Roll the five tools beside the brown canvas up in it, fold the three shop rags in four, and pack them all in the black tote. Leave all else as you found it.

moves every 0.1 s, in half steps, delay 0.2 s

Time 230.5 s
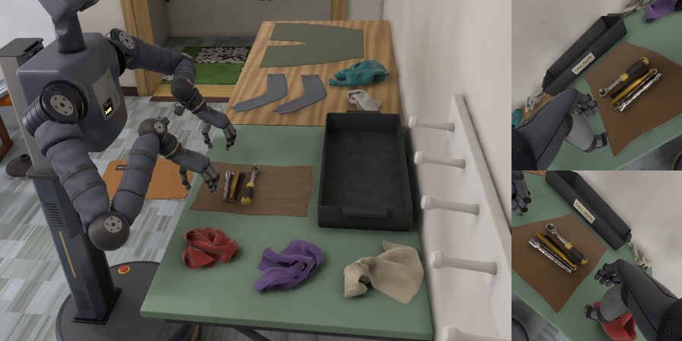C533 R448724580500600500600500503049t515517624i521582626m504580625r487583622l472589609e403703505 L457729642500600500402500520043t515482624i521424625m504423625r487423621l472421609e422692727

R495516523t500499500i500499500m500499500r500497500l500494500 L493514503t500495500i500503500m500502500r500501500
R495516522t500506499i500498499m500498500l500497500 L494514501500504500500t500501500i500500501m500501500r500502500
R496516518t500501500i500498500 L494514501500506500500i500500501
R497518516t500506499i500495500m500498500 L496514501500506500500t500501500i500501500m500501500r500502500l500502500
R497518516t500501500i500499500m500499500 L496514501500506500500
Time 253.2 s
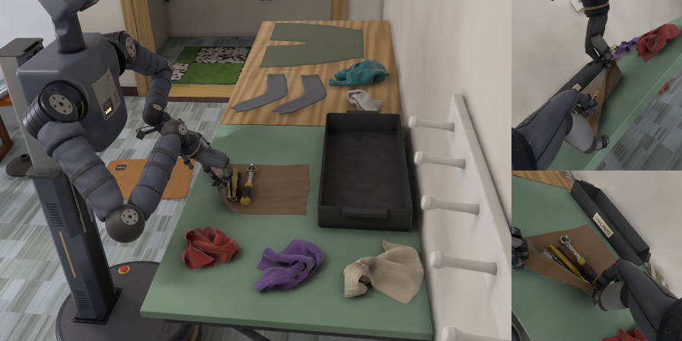C533 R460730592500600500597500523000t518550620i516562626m504555624r488552622l473554609e411703512 L440740631533593481420538547050t515486624i521421625m504421625r487420622l472419609e401698733

hold
hold
hold
hold
L501500496495500493500t500501500i500499500m500499500r500499500l500499500
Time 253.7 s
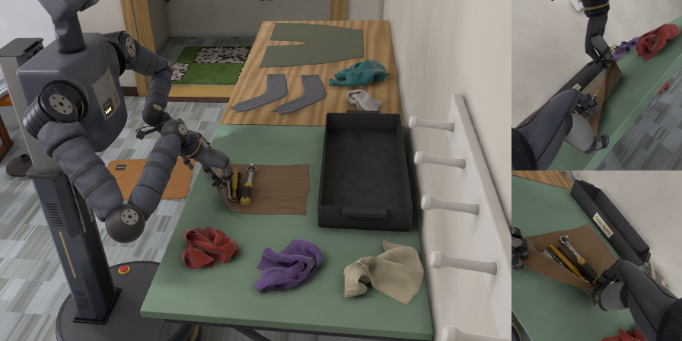C533 R460730592500600500597500523000t518550620i516562626m504554624r488552622l473554609e411703512 L440740631533593481420538547050t515486624i521421625m504421625r487420622l472419609e401698733

L501500494491498486500t500502500i500498500m500498500r500498500l500498500
L504500493488498481500i500498500
L506500489487498477500t500503500i500497500m500497500r500498500l501498500e485512495
L509502488485498474500m500498500l500498500
L511502486485498474500t500503500i500497500m500497500r500497500l501498500
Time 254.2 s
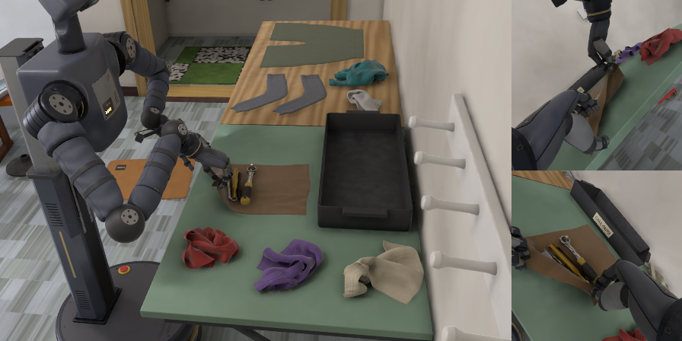C533 R460730592500600500597500523000t518550620i516562626m504554624r488552622l473554609e411703512 L440740630541588476424547544053t515487624i521420625m504419625r487419622l472417609e398699733

L511502486485498474500l500498500
L513502486487496475500
L517502487488498479500
L519500486491500486500
L524500485494500491500
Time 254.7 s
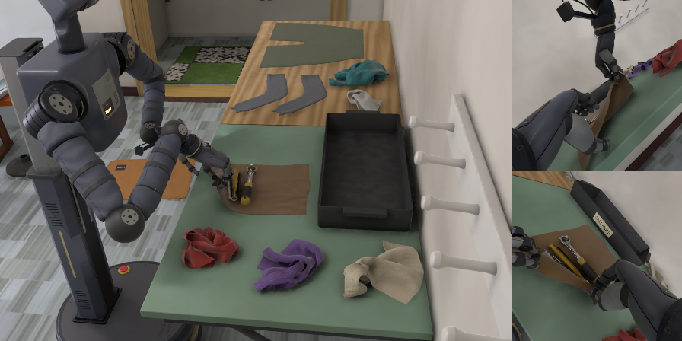C533 R460730592500600500597500523000t518550620i516562626m504554624r488552622l473554609e411703512 L444740626561572467437569534059t514490624i521416625m504416625r487416622l472414609e393704730

L528500483497500493500
L530500482499500496500
L532500482499500496500
L532500484499500496500
L530500486496500497500e519510486
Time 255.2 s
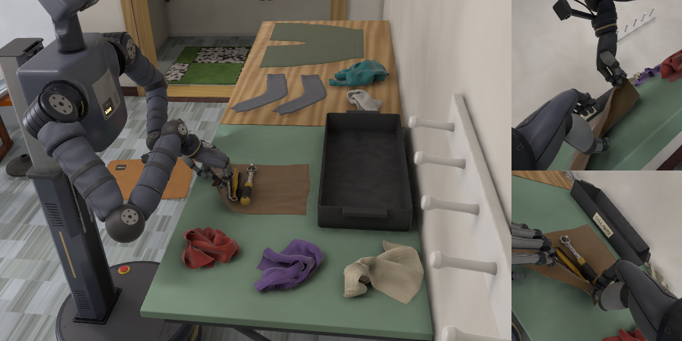C533 R460730592500600500597500523000t518550620i516562626m504554624r488552622l473554609e411703512 L451739622567564463444577531060t515490624i521416625m504416625r487415622l472414609e395709725

L525500489e519506488
L518500492498500498500
L509500496
hold
L500500500
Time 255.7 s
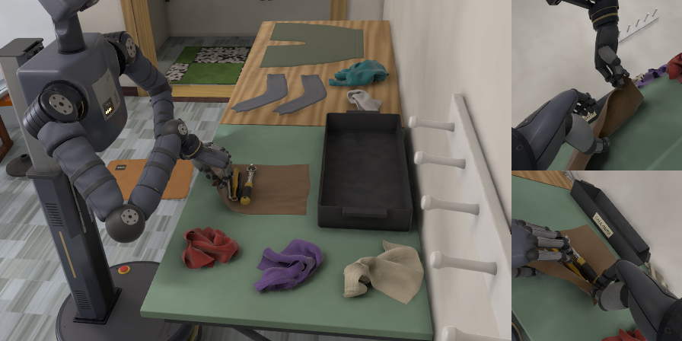C533 R460730592500600500597500523000t518550620i516562626m504554624r488552622l473554609e411703512 L459740618569561462446579529060t515490624i521416625m504416625r487415622l472414609e400711721

hold
hold
L504498501
L508496502t501498500r500503500l500503500
L510496502t501494500i500503500m500502500r500506500l500506500
L509496504502498500500t500497500m500503500r500503500l500502500
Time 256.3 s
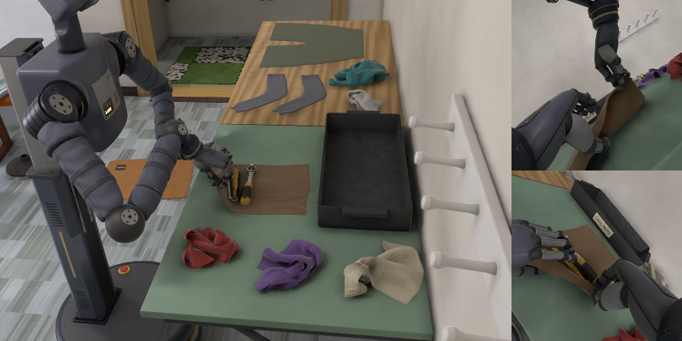C533 R460730592500600500597500523000t518550620i516562626m504554624r488552622l473554609e411703512 L460739618569561462446579529060t515490624i521416625m504416625r487415622l472414609e400711721

L509494508t500490500i500505500r500504500l500503500
L504492511502496502500t500498500i500503500m500503500r500501500l500501500
L501490515502494502500t500494500i500504500r500504500l500505500
L498490518502492502500t501485497i500509499m500506499r500505500l500505500
L498490520502492502500t500498500i500502500m500501500
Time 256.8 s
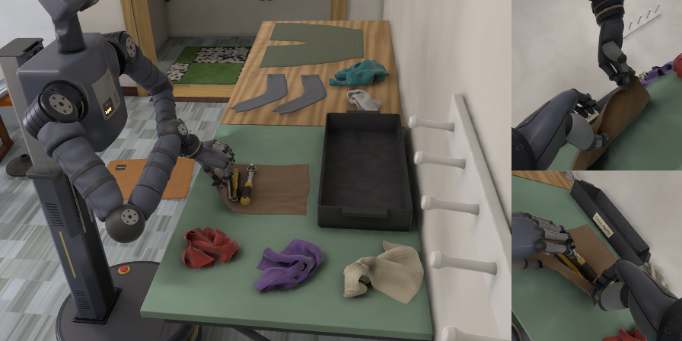C533 R460730592500600500597500523000t518550620i516562626m504554624r488552622l473554609e411703512 L462738620569563464444578529048t515483624i521421625m504420626r487421622l472419609e400710722

L497492522502492502500t500491498i500506499m500505499r500505500l500504500
L497492522500494502500t499506501i500500501m500503500r501500500l500500501
L497494522500496502500t500503501i500502500m500504500r500501500l500501500
L497496522t500502501m500499500r500503500l500503500
L497496522t501491499i500505499m500501500r500504500l500504500
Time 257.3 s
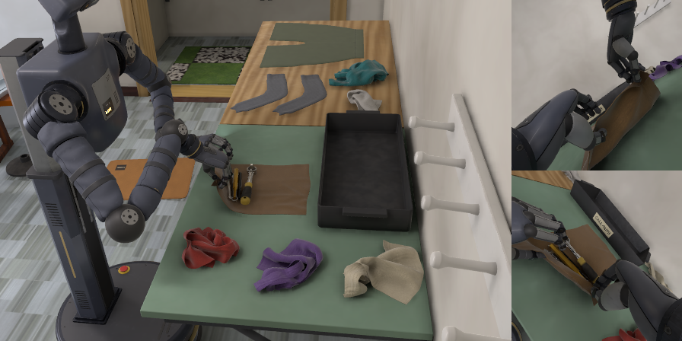C533 R460730592500600500597500523000t518550620i516562626m504554624r488552622l473554609e411703512 L461736626570564469441577526034t515476624i521427625m504425625r488427622l472424609e398708725

L497496522t500499500i500501500r500504500l500504500
L497496522t500489497i500506499m500505499r500503500l500503500
L496496520t499502501i500501501m500502501r500501500l500501500
L496498518t499501501i500502501m500504501r500501500l500501500
L497498514m500504501
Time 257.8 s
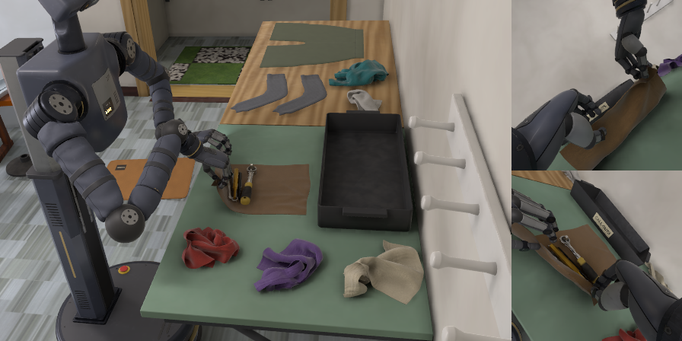C533 R460730592500600500597500523000t518550620i516562626m504554624r488552622l473554609e411703512 L460735632570565470441576525024t515470623i521432625m504429624r487432622l472430609e397703730

L500500510t501495499i500504499m500502499r500504500l500505500
L499500506t500501500i500501500m500502500r500501500l501500500
L500500502t500501500m500501500r500499500
Lr500498500l500498500
Lt500501500
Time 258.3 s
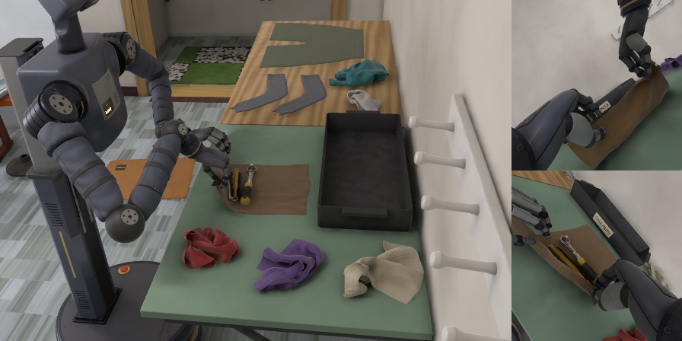C533 R460730592500600500597500523000t518550620i516562626m504554624r488552622l473554609e411703512 L460734635570565470441576525024t515472624i521434626m504433625r487434622l473431609e396700732

hold
L502500500503500505500
L502500498504500509500t500501500i500499500l500499500
L504500499505500513500
L504500499507500516500r500499500
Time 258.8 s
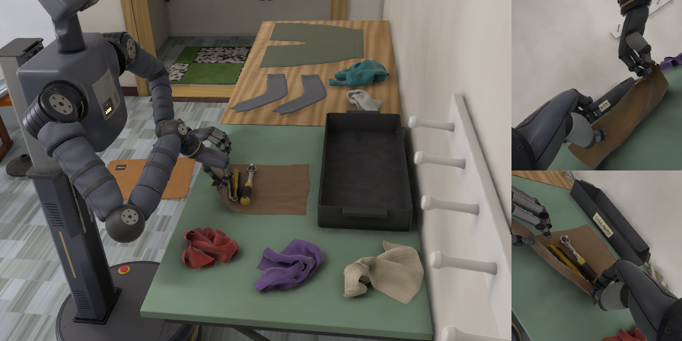C533 R460730592500600500597500523000t518550620i516562626m504554624r488552622l473554609e411703512 L460734635568567471438574527025t515473624i521433626m504433625r487432622l472431609e397700733

L506498499509500516500e520492500
L507498497508500518500t500501500m500499500
L505500497508498518500
L504500499506498518500i500499500l500499500
L504502499506500518500
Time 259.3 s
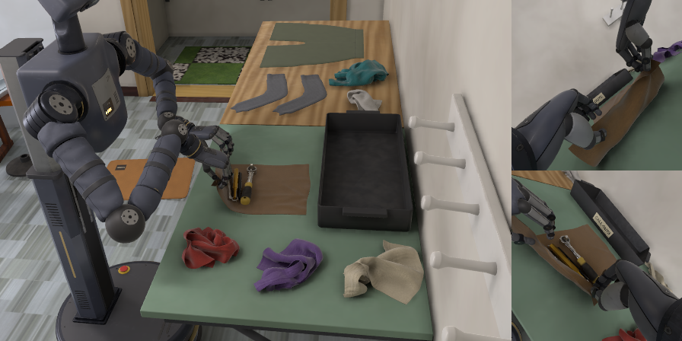C533 R460730592500600500597500523000t518550620i516562626m504554624r488552622l473554609e411704512 L461735635556579476427561531027t515474624i521433626m504432625r487432622l472430609e402698733

L504500499509500516500
L504500501508498518500
L504502501506498518500i500502500m500501500r500502500l500503500
L504502499506498518500t500499501i500501500r500501500l500501500
L504502499506498518500t500500501i500502500r500502500l500502500
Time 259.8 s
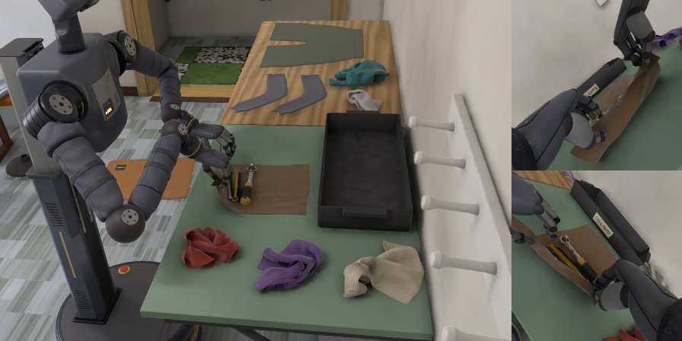C533 R460730592500600500597500523000t518550620i516562626m504554624r488552622l473554609e411704512 L462736635543589483418546534027t515474624i521432626m504432625r487432622l472430609e407697732

L504502499506498518500t500499500i500501500m500501500r500500499l501500500
L504502499508498518500t500498500m500501500r500501500l501501500
L504502499509498516500e529494490
L504502501507498516500t500498500i500502500r500502500l500503500
L504504501506498518500i500501500m500501500r500501500l500501500
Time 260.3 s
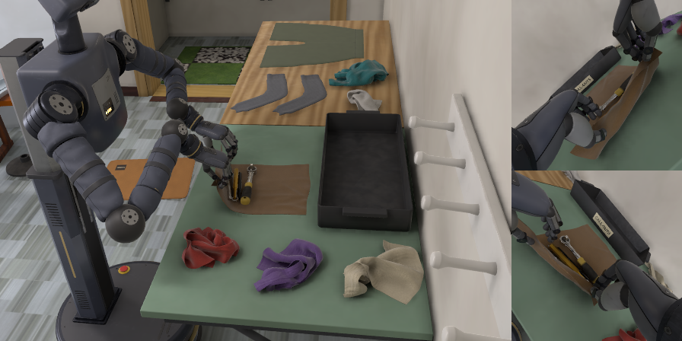C533 R460730592500600500597500523000t518550620i516562626m504554624r488552622l473554609e411704512 L462737635529595489411531535024t515473625i521434626m504434625r487433621l473431609e411697729

L504504501506498518500t500495500i500505500m500504500r500504500l500504500
L500502502504500511500t500494500i500506500m500505500r500505500l500505500
L493502503t500494500i500507500m500505500r500505500l500505500
L491502504t500494500i500507500m500505500r500505500l500505500
L491502504t500494500i500507500m500505500r500505500l500505500
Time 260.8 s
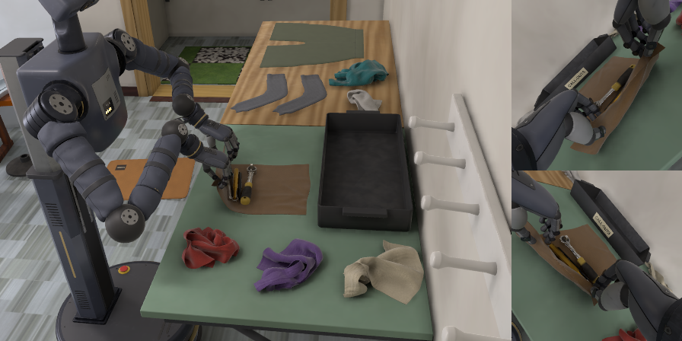C533 R460730592500600500597500523000t518550620i516562626m504554624r488552622l473554609e411703512 L462738635517598494408518535012t515467625i521441626m504439625r487439622l473438609e417696727

Lt500494500i500507500m500505500r500505500l500505500
Lt500494500i500508499m500506500r500505500l500505500
Lt500493499i500507498m500506499r500505500l500505500
Lt500493499m500506500r500505500l500505500
Lt500497499i499503499m500505500r500505500l500506500
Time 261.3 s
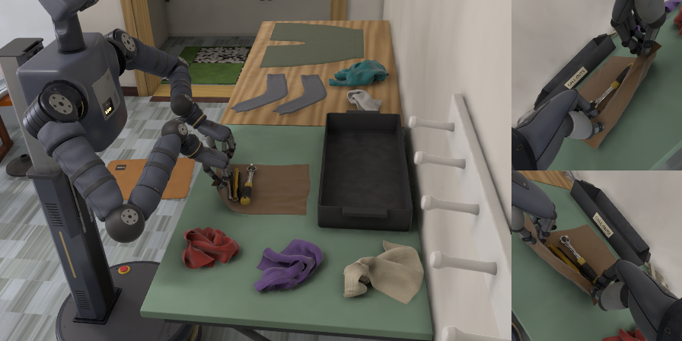C533 R460730592500600500597500523000t518550620i516562626m504554624r488552622l473554609e411703512 L461738636517598494408518535000t515461626i522449626m504447626r487447622l472445609e416696728

Lm500505499r500505500
Lt501484495i499509497m500503498
Lt503469487i498517493m501506496
Lt506458477i497523488m501509494
Lt506458477i496524488m501510494
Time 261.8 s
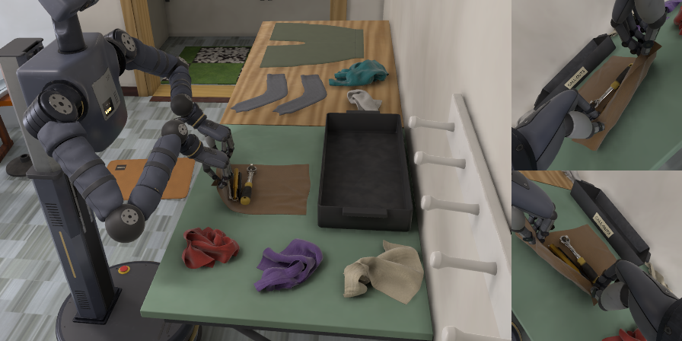C533 R460730592500600500597500523000t518550620i516562626m504554624r488552622l473554609e411703512 L461738636517598494408518535000t515460625i522450626m504450625r487453622l472451609e416696728

hold
hold
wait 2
R502500498502502500500 L506494501501498504500
R505500497506504501500 L512486501500498510500
R508500493508504502500 L519482498497498514500
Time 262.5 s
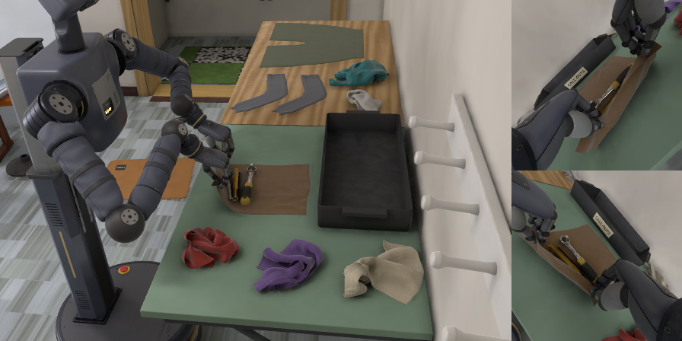C533 R460730592500600500597500523000t518550620i516562626m504554624r488552622l473554609e411703512 L461738636517598494408518535000t514457625i522448626m503450625r487453622l472451609e416696728

R508500493508506502500 L523480497497498516500
R509500496508508502500 L525480497496498518500
R511500496508508502500 L527484498496496518500
R513500495508508502500 L527490498498496518500
R515502495509508504500 L529494496498496518500
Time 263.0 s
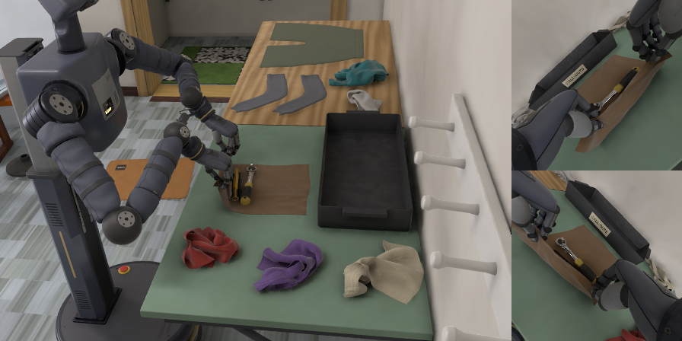C533 R462730591499600506598500518000t518550620i516562626m504554624r488552622l473554609e409704511 L466734635504600492406507533000t514457625i522448626m503450625r487453622l472451609e422693727

R515502495507508506500 L531496496498496518500
R517504495507508506500 L531498496498494518500
R519504496507510506500 L531500496498494518500
R519506496505510507500 L531500496498494518500
R519508496505510507500 L531500496498494520500
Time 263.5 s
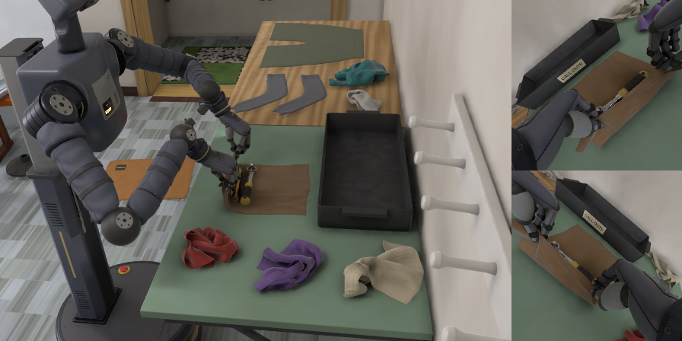C533 R466731590496599514599503511000t519550620i516562626m504554623r488552622l473554609e408704511 L473732634487599490405491529000t514457625i522448626m503450625r487453622l472451609e428692722

R521508496507508508500 L533502497500494518500
R519508496505508507500 L531504496501494516500
R519508496503508505500t501523486 L529506496501496516500
R517508495503506505500 L529508496501496516500
R517510497503506505500 L529510496501496515500
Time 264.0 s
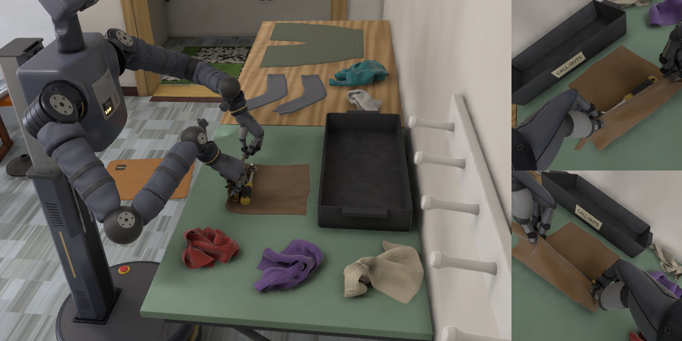C533 R471733589490598519600509503000t519550620i516562626m505553623r488552622l473554609e409705513 L481733633471595488406474524000t514457625i522448626m503450625r487453622l472451609e434692716

R519512496503506505500 L528512496501496515500
R517512495503506505500 L527514498501496515500
R515512497503506505500 L525516497499496514500
R515510499503504505500 L523516499499496512500
R513508499504504503500 L518512500500498510500
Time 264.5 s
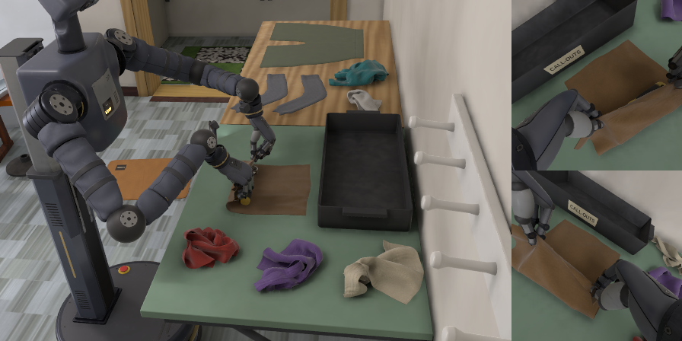C533 R476736588487596523599515497000t520551620i516562626m505552623r488552622l473554609e411706515 L489736632456589487411459520000t514457625i522448626m503450625r487453622l472451609e441693708

R509506498502504502500 L513508499501498506500
R504504499m500495498 L508504500
R502500500500500500500
R500500500 L500500500500500500500
Rt500523486i504475490
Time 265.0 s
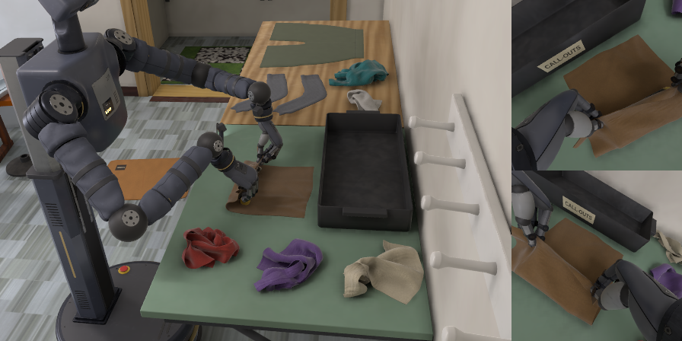C533 R479738588485596525598517494000t520551620i516562626m504552623r488552622l473554609e411706516 L492739632451586486414453518000t514456625i522448626m503450625r487453622l472451609e443693705

hold
Rl500499500
Rt499523486m500497499r500499500
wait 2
Rt499524485i501474489
hold
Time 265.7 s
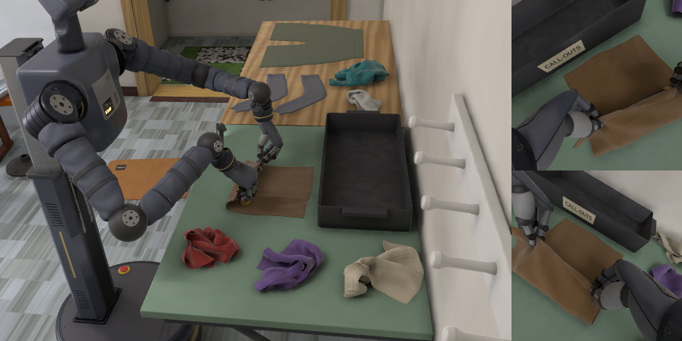C533 R479738588485596525598517494000t522551620i519563626m504547621r488551622l473553609e411706516 L492739632451586486414453518000t514456625i522448626m503450625r487453622l472451609e443693704

hold
Ri500473489
hold
hold
hold
Rt499523486
hold
hold
Rl500499500
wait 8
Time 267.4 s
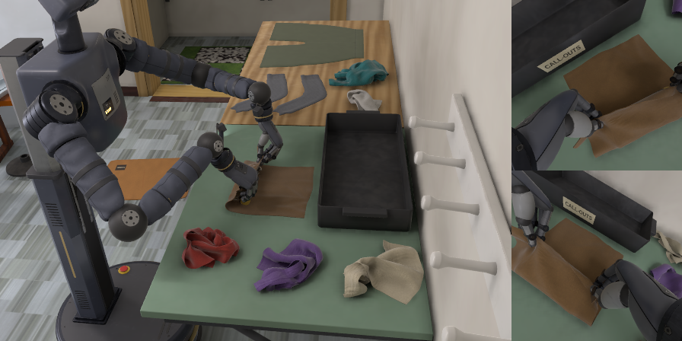C533 R479738588485596525598517494000t521553620i518564627m504547621r488551622l473552609e411706516 L492739632451586486414453518000t514456625i522448626m503450625r487453622l472451609e443693704

hold
R502500500500500498500t499519489i502474491m501500500l500501500
R504500499499500496500t496503498i503483495m500506502r500504500l500505500
R504500499497502495500t495487504i503493498m500511504r500508500l499508500
R506500501497502493500t494483505i502495499m499511504r500508500l500507500
R506500501498502491500t493478504i501501499m499514503r500509500l500507500
R506498501498502491500t496487502i501502500m500507501r500503500
R502498500497502493500t499491500i501507500m500507500r500506500l500508500
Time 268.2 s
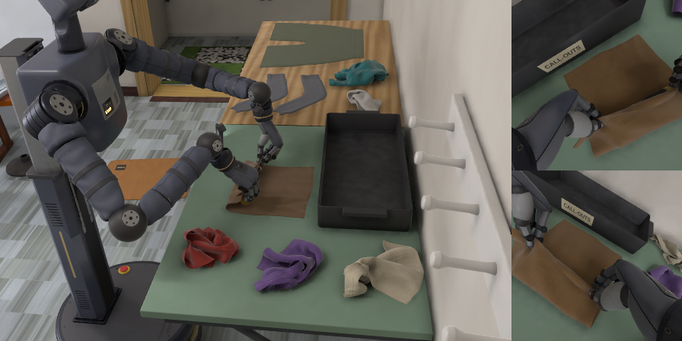C533 R480738588489596524599513493001t518541623i520559626m504556625r488558622l472559609e411706516 L492739632451586487414453518000t514456625i522448626m503450625r487453622l472451609e443693704

R500500502497500493500t500499500i500503500m500501500r500502500l500503500
R500500502498500491500t501496500i500507500m500505500r500507500l500507500e499498496
R499500504500500492500t500499500i500503500m500502500r500503500l500503500 Le504494501
R500498502498500491500t500494500i500507500m500507500r500507500l500507500
R497500504497500493500t500498500i500502500m500502500r500502500l500502500
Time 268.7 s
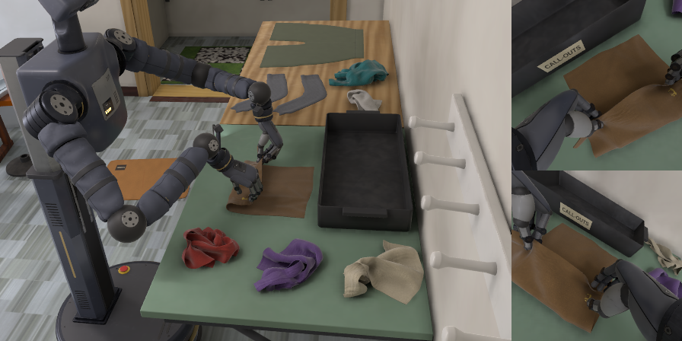C533 R481738589496597522600506492023t515527625i521566626m504566626r487566622l472568609e410707516 L492739632451586486414453518000t514456625i522448626m503450625r487453622l472451609e443693704

R499500504497502493500t500493500i500507500m500507500r500507500l500507500
R499500504498502491500t500498500i500501500m500501500r500502500l500501500
R497498504500500492500t500492500i500507500m500507500r500507500l500507500
R497498504499500494500t500498500i500501500m500502500r500501500l501501500
R497500504497500493500t500492500i500507500m500508500r500507500l501507500
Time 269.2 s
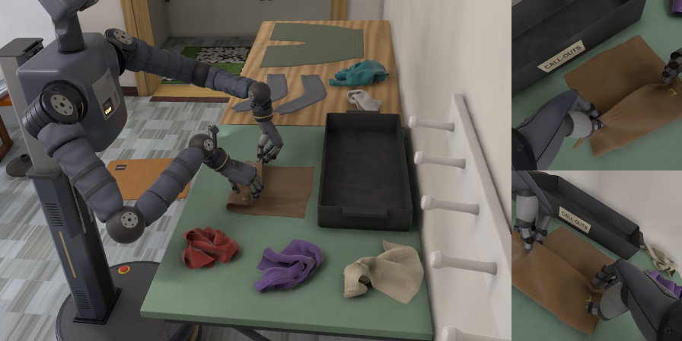C533 R481738589504598520600497491037t515521625i521573626m504573626r487574622l472576610e409708516 L492739632451586486414453519000t514456625i522448626m503450625r487453622l472451609e443692705

R497500505498500491500t500498499i500501499m500501499r500502500l500502500
R499498506498500491500t500492499i500508499m500507499r500508500l500507500
R497498505498502491500t501498500i500502500m500502500r500502500l500502500
R497498505497502493500t501492500i500508500m500508500r500508499l500507499
R497500505497500493500t500497500i500503500m500503500r500503499l500503499
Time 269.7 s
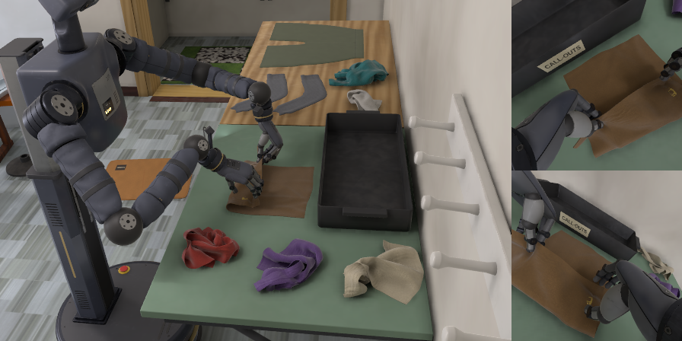C533 R481737590511598518599491491050t514514624i521579625m504580625r487580622l472583610e408709516 L492739632451586486414453518000t514456625i522448626m503450625r487453622l472451609e443692705

R497498505498500491500t500492500i500508500m500508500r500508500l500507498
R495498505498500491500t500497500i500503500m500503500r500503500l500503500
R495498505499500494500t500493500i500506500m500506500r500506500l500505499
R495500505499500494500t500496500r500503500
R497500504t500495500i500505500m500505500r500505500l500504499
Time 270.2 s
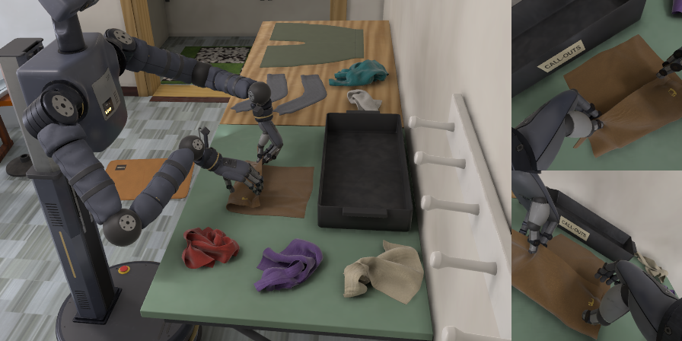C533 R480737592518597516598483491069t515505625i521589625m504589625r487590622l472591608e406710517 L492739632451586486414453518000t514456625i522448626m503450625r487453622l472451609e443692705

R497498504498500498500
R500498502498500498500
hold
hold
hold
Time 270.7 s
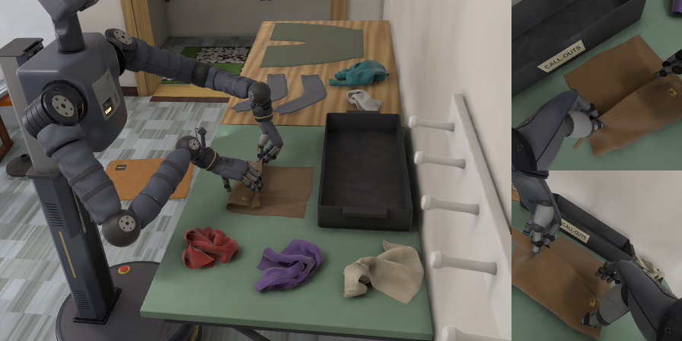C533 R479736593522596515597479491080t515499624i521594625m504594625r487595622l472594607e406711518 L492739632451586486414453518000t514456625i522448626m503450625r487453622l472451609e443692705

L504502499500500502500t506465481i496523489m501509495r500499500l500499500
L511504498t503479490i497514494m501504497r500496500l500497500
L513506499500498500500t502502499i499497499m501494500r500492500l500490500
L511504498t502504500i500499499m501497500l500495500
L504500499499498496500t502513500i501489499m501489500r500488500l500490500
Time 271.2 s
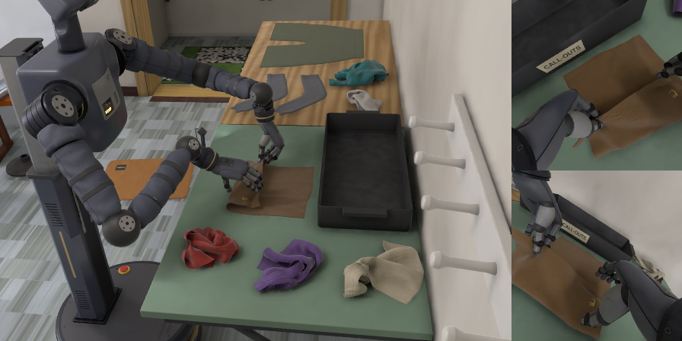C533 R479736593522596515597479491080t515499624i521594625m504594625r487595622l472594607e406711518 L493740631450585486414452519000t513456624i521448626m503449625r487451622l472449609e443692704

L500496500498500489500t501508500i500494499m501495500r500496500l500496500
L498496502499500487500t500512500i500489500m500490500r500491500l500491500
L498494500499500485500t500504500i500496500m500497500r500495500
L498492500499502485500t500510500i500490500m500490500r500491500l500489500
L498494500499502487500t500503500i500497500m500496500r500495500l501494500
